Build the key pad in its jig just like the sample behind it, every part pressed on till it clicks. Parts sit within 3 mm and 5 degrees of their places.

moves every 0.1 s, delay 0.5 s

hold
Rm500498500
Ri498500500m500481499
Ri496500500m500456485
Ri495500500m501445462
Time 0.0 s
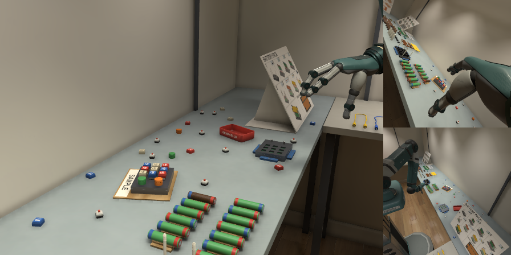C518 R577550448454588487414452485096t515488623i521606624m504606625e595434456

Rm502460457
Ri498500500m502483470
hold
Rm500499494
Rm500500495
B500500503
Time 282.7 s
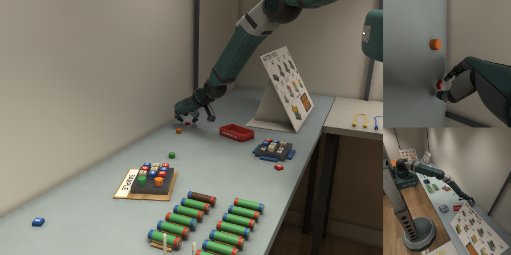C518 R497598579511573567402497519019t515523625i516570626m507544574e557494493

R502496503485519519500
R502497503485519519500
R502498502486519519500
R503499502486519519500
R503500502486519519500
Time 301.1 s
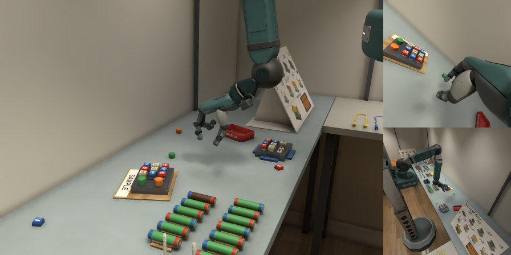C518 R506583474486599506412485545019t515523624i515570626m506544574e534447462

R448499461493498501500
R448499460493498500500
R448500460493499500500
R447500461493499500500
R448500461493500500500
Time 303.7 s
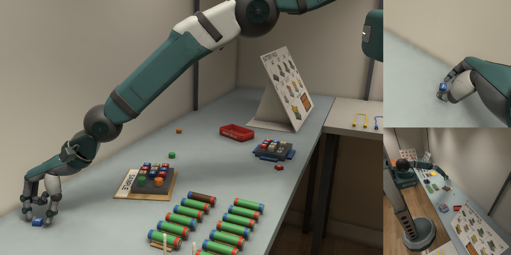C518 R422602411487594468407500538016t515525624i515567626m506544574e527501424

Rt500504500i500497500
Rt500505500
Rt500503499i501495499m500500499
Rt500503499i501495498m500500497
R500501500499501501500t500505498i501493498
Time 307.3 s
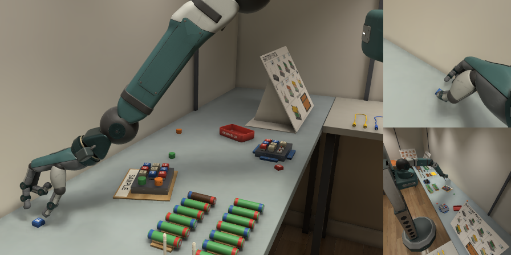C518 R422596411472593477405478524019t515523624i515570625m506544574e524489423

R502503496526479504500
R502504497526479504500
R502504497526480504500
R502505497525480504500
R503507498524482504500
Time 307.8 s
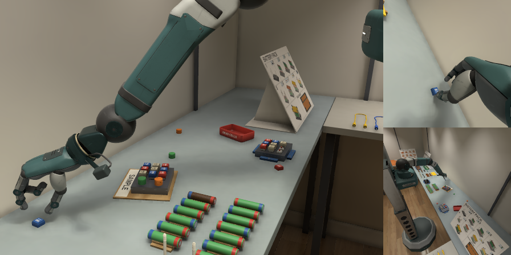C518 R422595410469594512407473473019t515523624i515570625m506544574e524489420

R502509499520484504500
R501512499512491502500
R501514500504497500500
R500509500
hold
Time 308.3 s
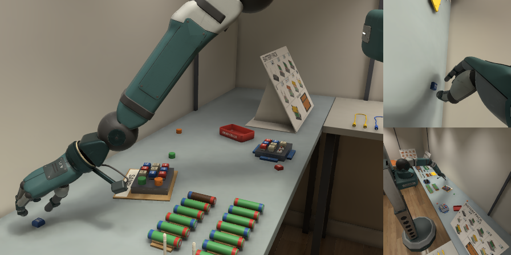C518 R423598410451577541430493429019t515523624i515570625m506544574e525491418

hold
hold
R501500500t500502500i500499500
Rt500504500i500497500m500499498
Rt500502500i500499500m500499500
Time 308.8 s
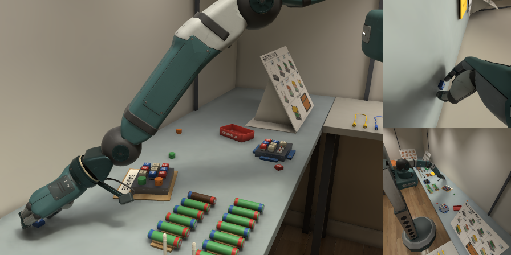C518 R423602410446571545436500423019t515523624i515570625m506544574e527497418

R500500500t500504500i500497500m500500498
Rt500509500i500491500m500500501
Rt500502500i500498500
Rt500503499i500497499m500500499
Rt500503500i501496500m500500501
Rt500503501i500497501
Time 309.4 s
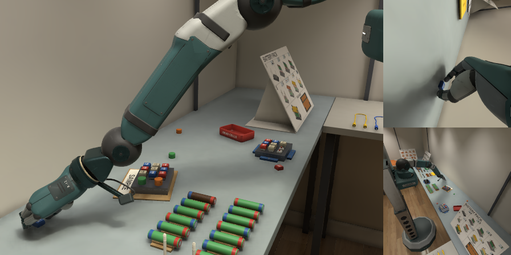C518 R423602410446571545436500423014t515526624i515568625m506543573e527497418

Ri500497501
Rt500501499i500499499m500501500
Rt500502498i500498498m500500497
R500500501498502498500t501506498i501494498
R498500501493506493500m500500497
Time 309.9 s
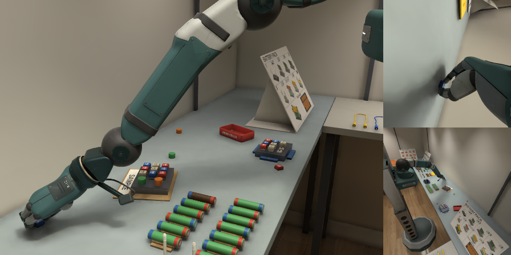C518 R423602410446571545436500423005t515532624i516562625m506543574e527497418

R497499501490510489500m500500497
R498499501489511488500m500500497
R498500501491509491500t500503500i500498500m500500499
R499500501495505496500t501500500i500500499m500500502
Rt500498500i500502500m500500502
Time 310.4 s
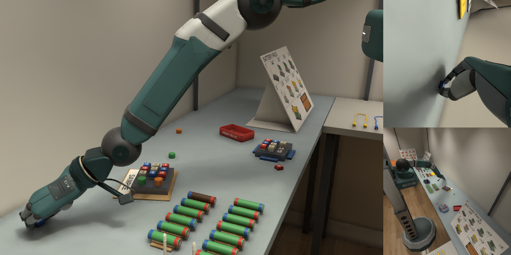C518 R423602410449574544434500425004t515533624i516560625m506543572e527497418

R500501500500500500500t501496500i500504500
Rt500496500
hold
Ri500503500
hold
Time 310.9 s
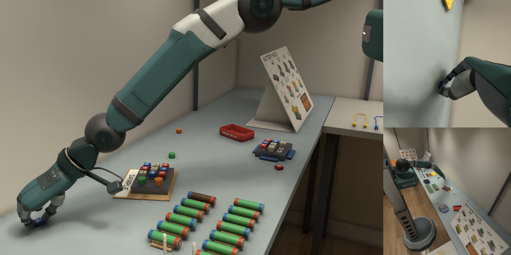C518 R423602410467586538424500435005t515532624i516561625m506544571e527498419

hold
hold
hold
R500499500t501499499i499501500
hold
Rt501500500m500500501
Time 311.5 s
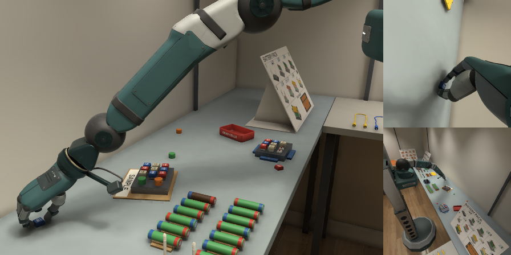C518 R423602410467586539424500435011t515528624i516565625m506544571e527499419

Rt500500501m500500502
Rt500499501
Rm500500502
hold
R500499501499502499500
R499499502498502498500t500506500i500496500
hold
Ri500496500
Rt499504500i500496500
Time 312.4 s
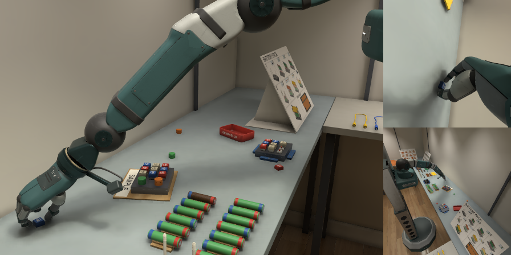C518 R423602410467586538424500435013t515527625i515566625m506544574e527498419

Ri500496500
Rt500501500i500499500
Rt501502499i500499499m500500499
Rt501505499i501497499m500500498
R500501500m500500497
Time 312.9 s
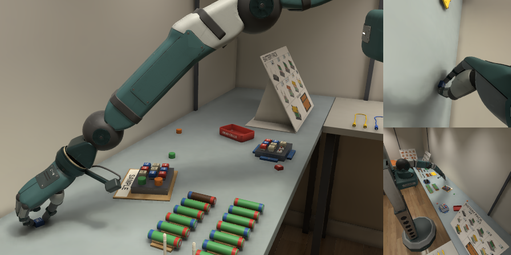C518 R422602410469587538423500437005t515533625i515562625m506544574e527499419

R500502500t500504499
R501497500
R501486500500500500500m500500499
R505473504
R515462511500502501500
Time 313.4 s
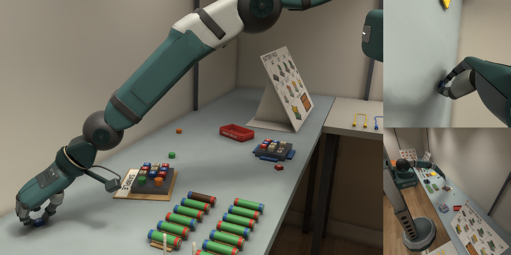C518 R422602410469587538423500437004t515534625i516562625m506544572e527499419

R528463521499503501500
R542472531499505500500
R551484538499506500500
R554492540499507501500
R554498541499508501500
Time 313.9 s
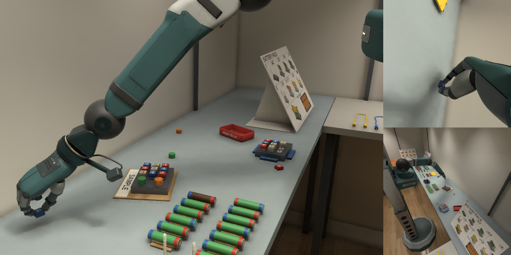C518 R425592412468587538422499437004t515534624i516562625m506544571e523481419

R553500541499508501500
R553501541499509502500
R554501541499509502500
R554501540500510501500
R553501540500510501500
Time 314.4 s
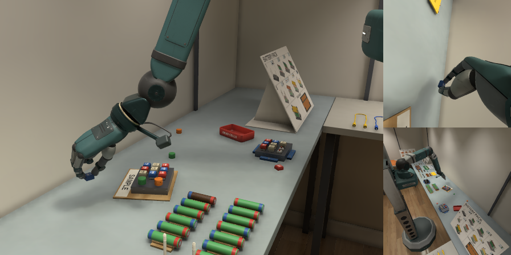C518 R451583430470587540416496446004t515534624i516562625m506544571e524456427

R552501539500511502500
R553501538500512502500
R554501537500512502500
R553500536500513502500
R553500535500514502500
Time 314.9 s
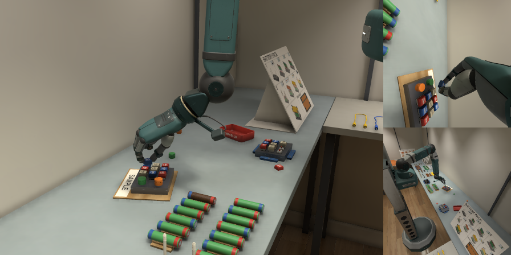C518 R480583450474586543408492462004t515534624i516562625m506544571e527451440

R552501534500514502500
R552501533500515502500
R552501532501516502500
R552500530501516502500
R552500529501517501500
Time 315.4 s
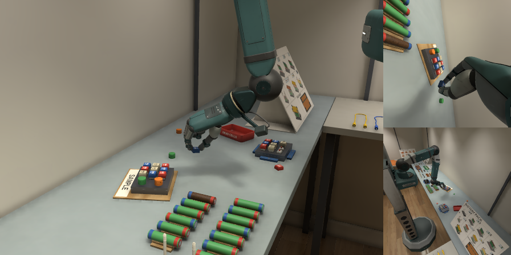C518 R509583468481586548402487484004t515534624i516562625m506544571e530453458

R551501528501517501500
R549501527501517501500
R547503525501517501500
R543506522501516501500
R536511518501514501500
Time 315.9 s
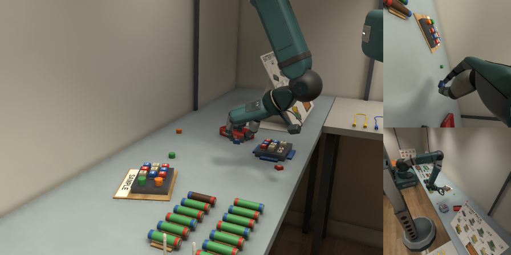C518 R537583484492585552402484513004t515534624i516562625m506544571e541461479

R527516514501511500500
R518518509500507500500
R509517504
R503512501
hold
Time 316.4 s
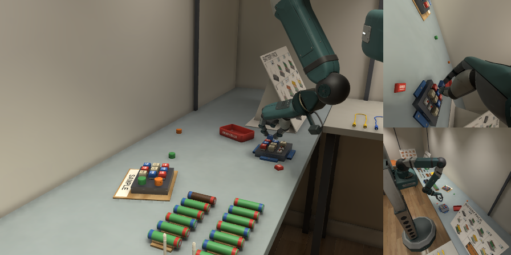C518 R562587496507585553412481542004t515534624i516562625m506544571e557470497

R500501500500500500500
hold
hold
R501499501500502502500
R502500501501503504500
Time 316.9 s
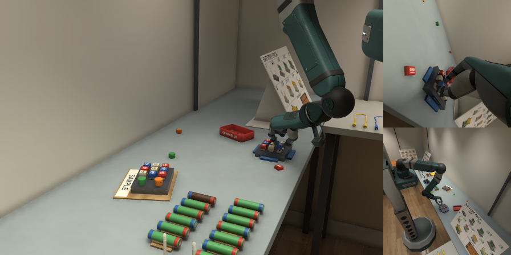C518 R566593498509585552414481547004t515534624i516562625m506544571e562478500

R502501500501502503500
R501502500
R500503500
hold
R500501500
Rt501502500
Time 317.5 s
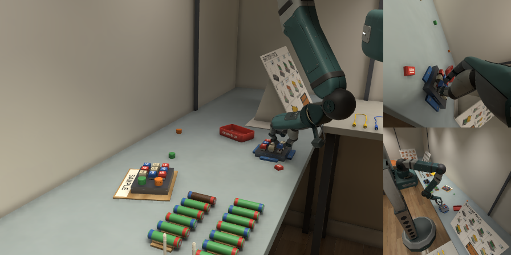C518 R566594498508585553416477549004t515534624i516562625m506544571e563479500

Rt500501500i500499500
Rt500499500i500501500
Rt500497500i500504500
Rt500496500i500505500
Rt500495500i500503500
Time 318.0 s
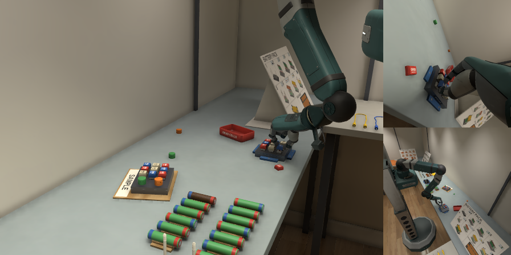C518 R566594498508584553416477549004t515534625i516562625m506544571e563480500

Rm500500502
Ri499499500
Rm500500502
Rm500500502
R500499500
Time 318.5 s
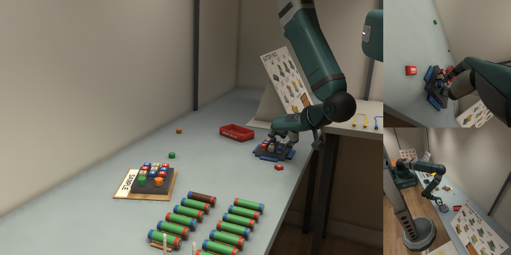C518 R566594498508584553416477549010t515530625i516566626m506544571e563480500

hold
R500498500499501501500i500501500
R499494502496503502500
R497491505492506504500
R495492508488510507500
R494496509484513509500
R493499510484513508500
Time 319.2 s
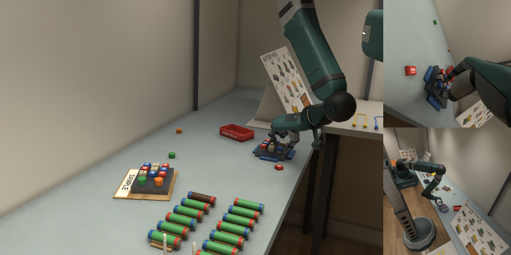C518 R566594498508585552416477549012t515528625i515566626m507544574e563480500

R494500509487512507500
R497500505493507504500
R499500502
hold
R500500500500500500500
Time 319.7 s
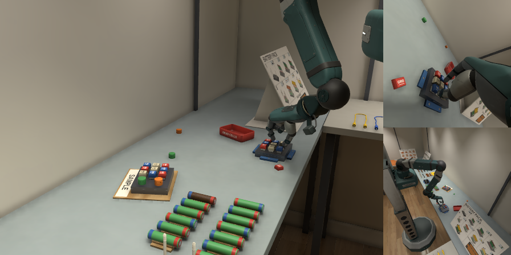C518 R564592501505594533428480566012t515528625i515567626m507544574e565466501

hold
R500502499
R500505499
R500506500
R500507500
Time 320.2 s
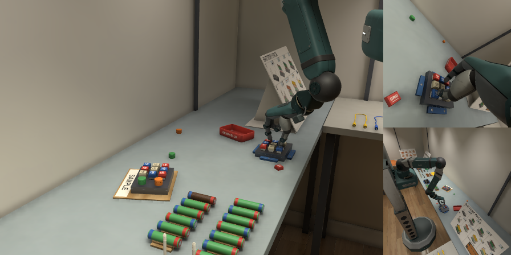C518 R563592502502597524435483574012t515528625i515567626m507544574e565464501

R499509501t501498500
R499511501t501496501
R498513502
R498514502t503494502
R498514503
R498511503t505490503
